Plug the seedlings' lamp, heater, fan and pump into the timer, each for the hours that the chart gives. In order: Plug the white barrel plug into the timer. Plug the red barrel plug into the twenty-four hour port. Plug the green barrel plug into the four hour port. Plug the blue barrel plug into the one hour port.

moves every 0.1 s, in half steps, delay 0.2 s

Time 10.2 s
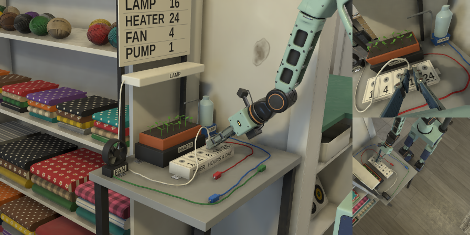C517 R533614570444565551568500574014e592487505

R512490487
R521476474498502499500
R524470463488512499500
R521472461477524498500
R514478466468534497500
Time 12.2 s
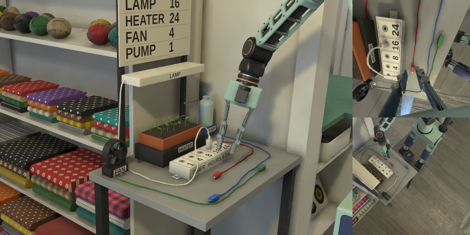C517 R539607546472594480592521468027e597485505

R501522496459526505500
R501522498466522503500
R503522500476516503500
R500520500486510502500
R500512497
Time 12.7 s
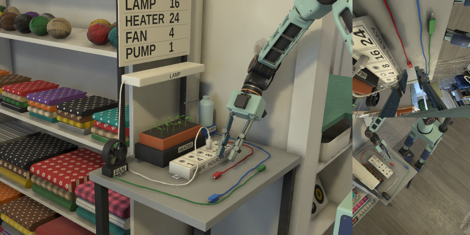C517 R539613545461579452580504440027e596496522

R501506498497500500500
hold
hold
R492500494500498500500
R482502487500492500500
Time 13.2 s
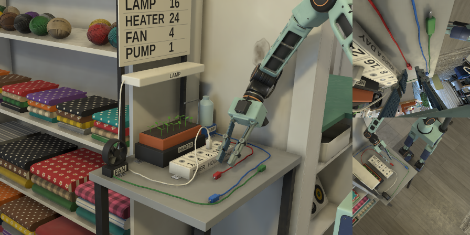C517 R539616545458574448577500437027e596500526

R477512484500486500500
R476520485502482501500
R484524488502488501500
R493524495
R498520499500498500500
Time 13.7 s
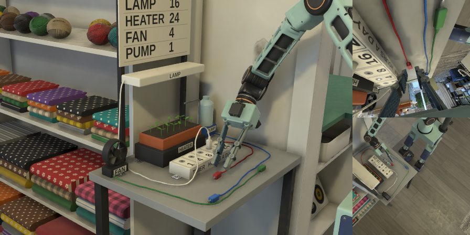C517 R535618542462574445583501444027e593502528

R500512500500500500473
R500506500
hold
hold
hold
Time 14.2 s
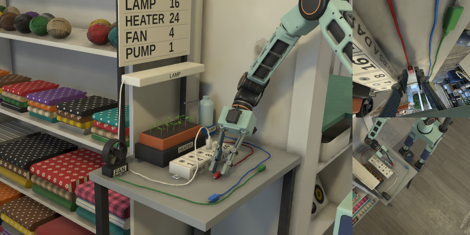C517 R534622541463574444584501446019e591505530

hold
R500498500
R504482505502498501500
R507462510504496501500
R511456515519490501500
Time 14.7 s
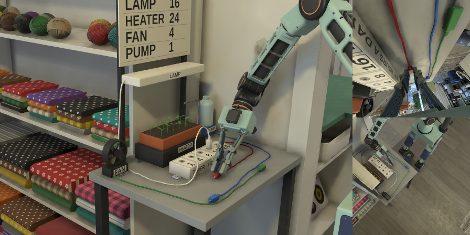C517 R534622541463575444584501446014e591505529

R513460519533482502500
R516466522542478500500
R517470524544476500500
R516474526547476499500
R516474529547476499500
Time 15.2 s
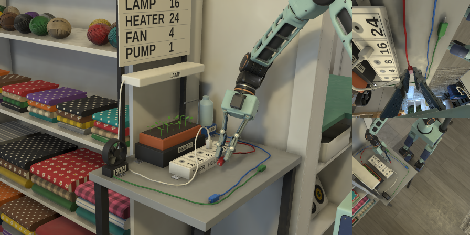C517 R537612546468585458590513458014e594494519

R517476532547474499500
R517480534546474498500
R514484535546476498500
R513486537547474499500
R512488535546474498500
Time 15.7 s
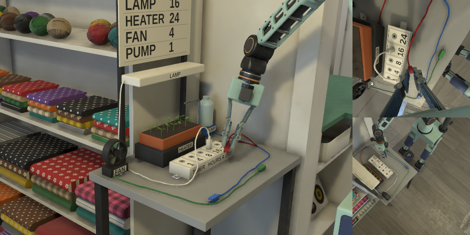C517 R542605554475596492596525489014e599483502

R510490537546474498500
R505494538546472498500
R503496537544472500500
R500500534544472500500
R497502532543470501500
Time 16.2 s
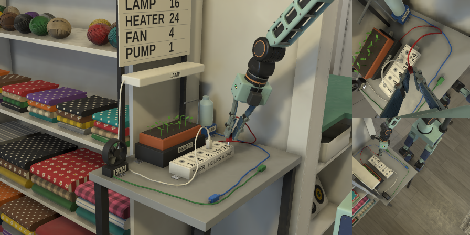C517 R545602564473592528595520524014e603478492

R493506530540468502500
R492510531539468504500
R486514529534470507500
R481518526527476507500
R479520522516486504500
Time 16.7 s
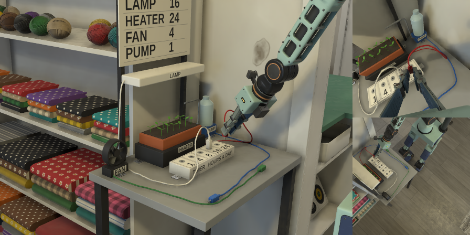C517 R544604573460575552583505556014e602479495

R484518516
R491510509
R498504503
hold
R500500500
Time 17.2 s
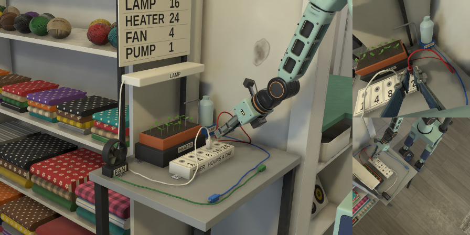C517 R539608578451566557575500566014e598484504

hold
R500504500
R500508500
R500512500
R500512500
R500512500
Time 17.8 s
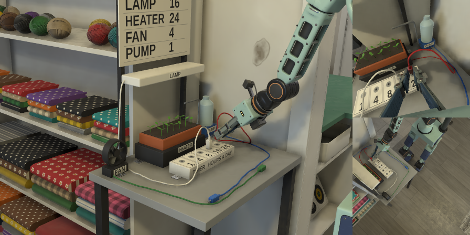C517 R539609579451566557576500566014e598485505

R501512498
R501516498
R501520498
R501526498
R503530500
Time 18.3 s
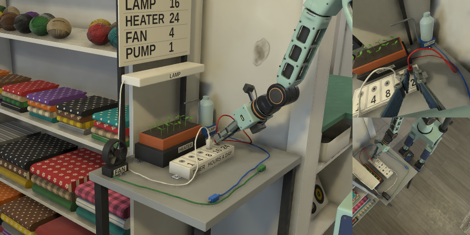C517 R539612578451565557576500565014e596486507

R503528500
hold
R501510498497500498500
R501500498
R500498500
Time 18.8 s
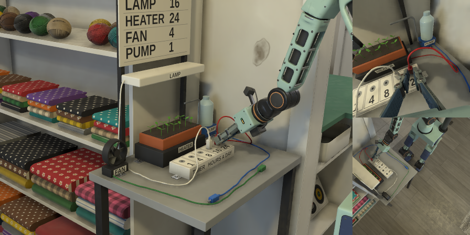C517 R539614578450564558575500566014e595488509

hold
R501498498500500500500
hold
hold
R500500500500500500510
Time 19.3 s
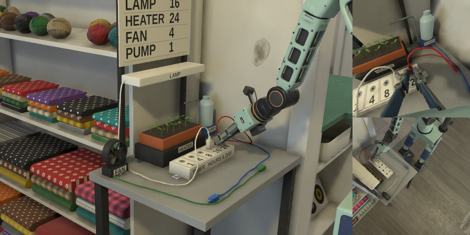C517 R539613578450565557576500566014e595487509

R502498497
R512488487
R521478474500498497500
R532472462499492487500
R537470455499486477500
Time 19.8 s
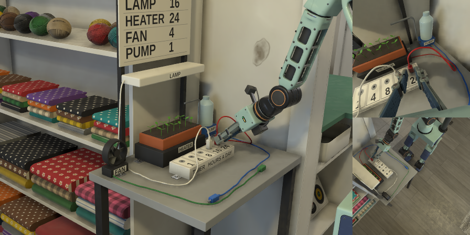C517 R541612576450565557575500566024e596486507

R531476461498478464500
R524484470499472457500
R520488475498468454500
R521490474500468456503
R519490474501466457500
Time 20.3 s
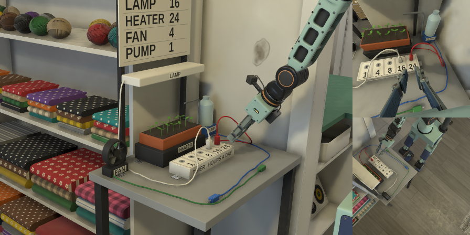C517 R549605566461579548558481579024e604478492

R519494474501464457500
R519498477501464457500
R519500474501464457500
R516502474503464458500
R514504473503464458500
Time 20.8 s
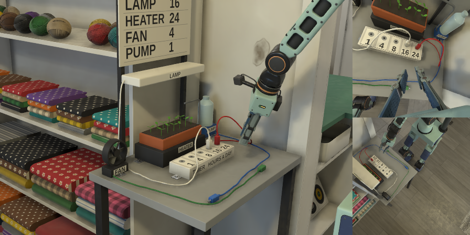C517 R554604559482590539517463591027e606476485

R513506475503464458500
R513508475505466459500
R512510477505466459500
R510512475503466458500
R508516479504466456500
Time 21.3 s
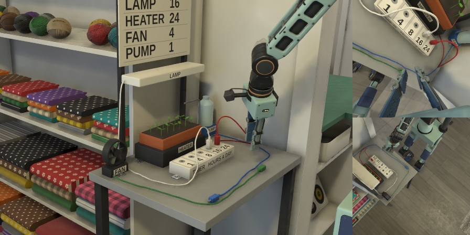C517 R558605551505591540470463588027e602477484

R507516480504466456500
R506518482503468455500
R504520484501470457500
R500522486502474460500
R500522490500480466500
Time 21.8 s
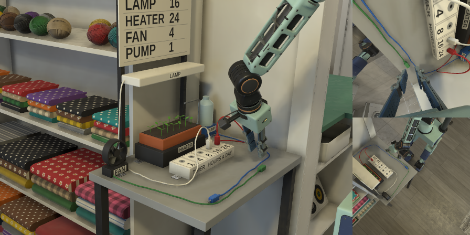C517 R561609546528583548432482571027e590480486

R502522494500486476500
R502520497499492484500
R501514498
hold
hold
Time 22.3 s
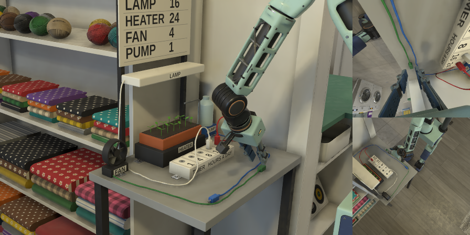C517 R561615544540575553420500560027e577488489

hold
R507500507500500500500
R514502518
R517512524
R517522524
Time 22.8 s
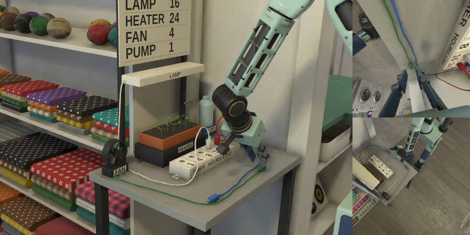C517 R562616545540575553420500560027e576488490

R511526515
R505524506
R502520501
R499512502500500500473
R500506500
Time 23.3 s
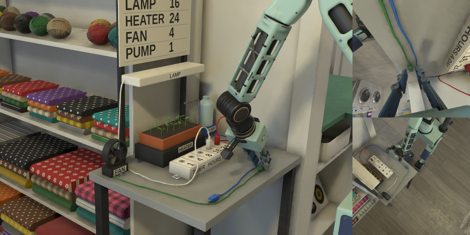C517 R565622549540575553420500560027e574491493

R500502500
hold
hold
hold
R498496499
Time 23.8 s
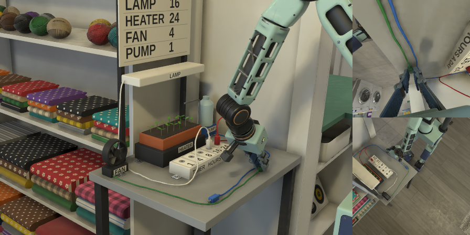C517 R565623549540575553420500560014e572492494

R492478497500500503500
R486462495500504507500
R479456495499516519500
R472458495498526530500
R467464494498530540500
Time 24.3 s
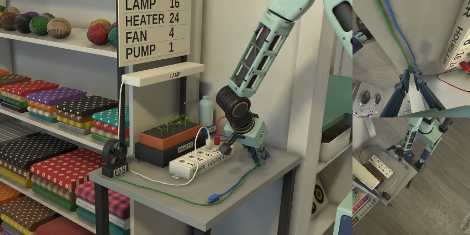C517 R563617548538577552422497563014e576489492

R465470494497532545500
R462474495496534544500
R459476495495532545500
R456478496495532545500
R456480496495532545500
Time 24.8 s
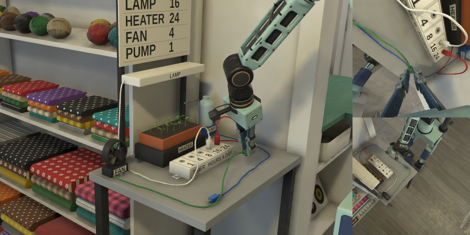C517 R553608547519589541451473583014e590481488

R451484497493532547500
R452486498492532546500
R454488499492532546500
R456492500493530547500
R456496503493530547500
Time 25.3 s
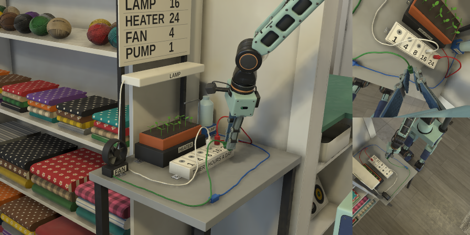C517 R540603546490594534493466594014e599477485

R459498505492532546500
R462500505492532546500
R465504507493530547500
R467508508495530548500
R470512508496530546500
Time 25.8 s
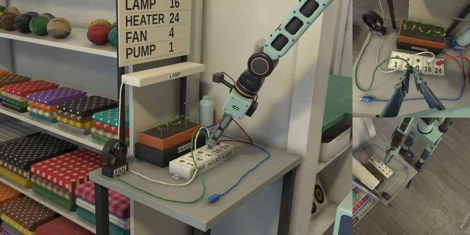C517 R528602548460585535535478591014e601477485

R470514511497526542500
R471516513498520533500
R474518516499510519500
R478520514
R487514508499500502500
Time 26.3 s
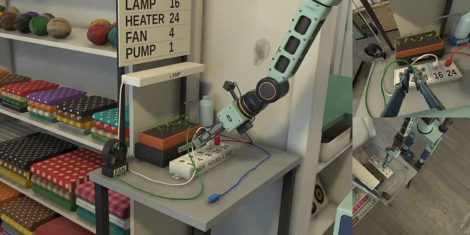C517 R520606551441567545560499580014e594480492

hold
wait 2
R500500500
R500502500
R500508500
R500512497
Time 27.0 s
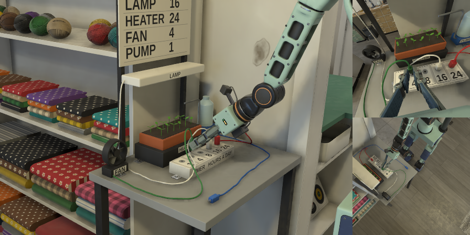C517 R518608553440567545560500580014e591483495

R500512497
R500512500
R502512501
R502514501
R501518498
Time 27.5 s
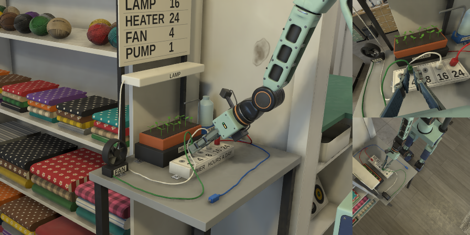C517 R518611552440567545560500580014e589484497

R502524497
R502528497
R502530497
hold
R502514497496500495500
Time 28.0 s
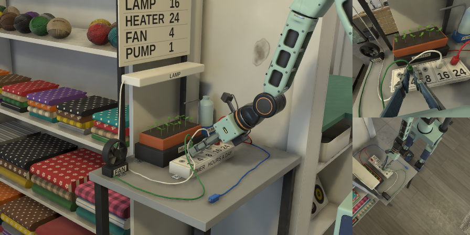C517 R518614552439565546560500580014e586486499

R501504498498500496500
R501498498
hold
R501498498500500500500
hold
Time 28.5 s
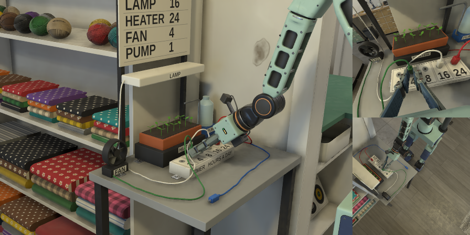C517 R518614552440565546560500580014e586486499

hold
R501500498500500500510
R502498497
R511490488
R522478476498502499500
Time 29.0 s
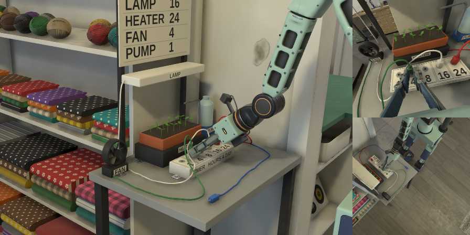C517 R518614552440565546560499580016e586486499

R528470464490508497500
R528472458478516496500
R521478461467524494500
R512484467460530491500
R507488473457532491500
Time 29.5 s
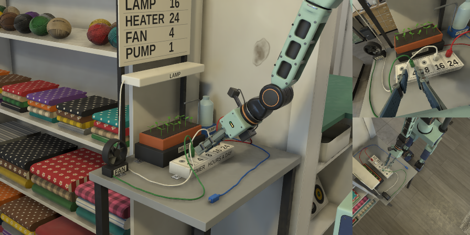C517 R524608545444570544565505575024e594480490

R507490473456532493503
R508490471457530494500
R508492469459530495500
R509494467459532495500
R511496464458532497500
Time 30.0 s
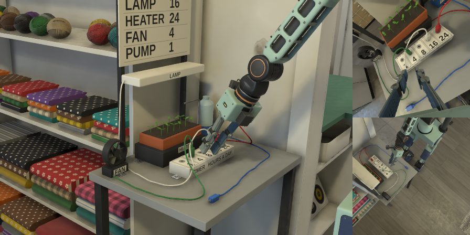C517 R527604537460587527585525547027e601476483

R511500461457530499500
R511502461457530499500
R510506458457530499500
R510508458457530499500
R512512459457530499500
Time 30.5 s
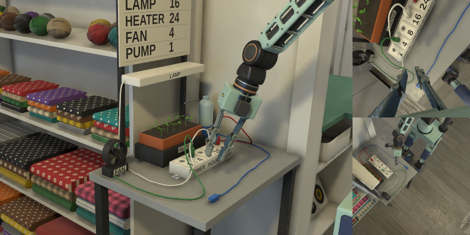C517 R529604526466594501594534508027e602477484

R510514463457530499500
R509516467455530497500
R507518473455530497500
R506520477456530496500
R506522482459530495500
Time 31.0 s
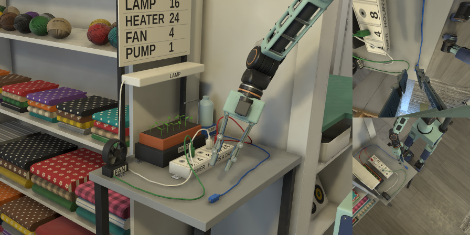C517 R532607515463589472590527467027e599479492

R504522488465526494500
R503522490470522493500
R500520493479516495500e479520529
R502520497487510498500e485516521
R501514498
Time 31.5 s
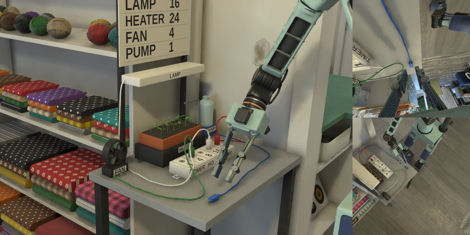C517 R533613511457577452579505438027e594486505

R500504500498502499500
hold
hold
R493500493
R484502484
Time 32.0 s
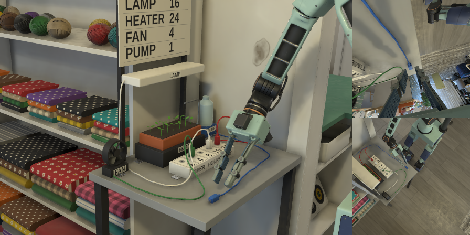C517 R533615510456574450575500434027e592488508

R480512480
R481522482
R488526489
R495526494
R498520499
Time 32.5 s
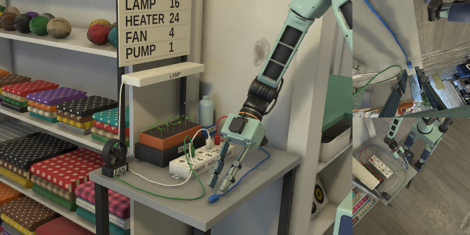C517 R529618507456575450575500434027e589489508

R500512500502500501473
R500504500
hold
hold
hold
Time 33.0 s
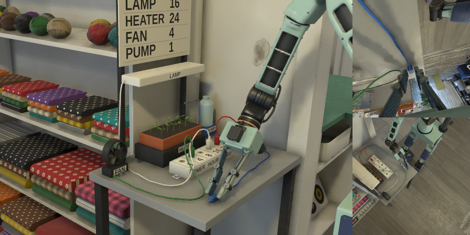C517 R529622506456575450575501434018e587492511

hold
R499498502
R499480504502500501500
R499460512506496502500
R499454519519488504500
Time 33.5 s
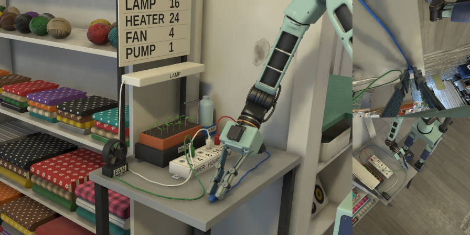C517 R528622506456575450575501434014e587492511

R495458524533478509500
R494464525542472510500
R493470527546470511500
R491474530547470509500
R491476533547470507500
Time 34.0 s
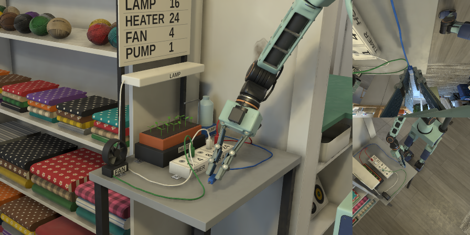C517 R528611512458583464585522452014e594483499

R490478535546468504500
R487482535546468504500
R486486537548470505500
R487486535548470505500
R486488534546468504500
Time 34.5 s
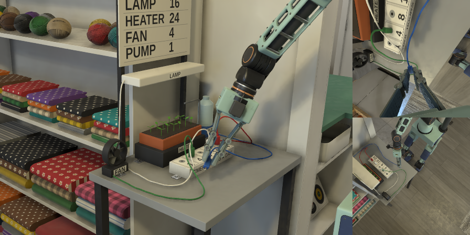C517 R525605522459591492591540493014e600478488

R483492534546468501500
R483496534548470502500
R484496533548470502500
R483500530548470502500
R482504529549470501500
